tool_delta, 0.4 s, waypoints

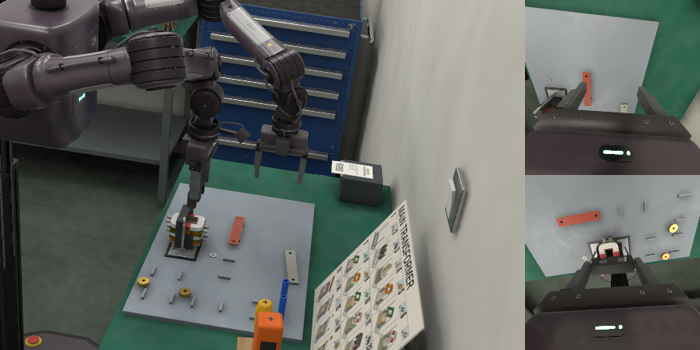R -49 800 1471, 0 100 0, -18 0 -98, 80. L 137 829 1614, 0 100 0, 99 0 -10, 95. Base. Camera 975, 5 46 89, 99 -12 0

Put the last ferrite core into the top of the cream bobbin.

R499487544500500492490 L500500500500500500500 B500500500
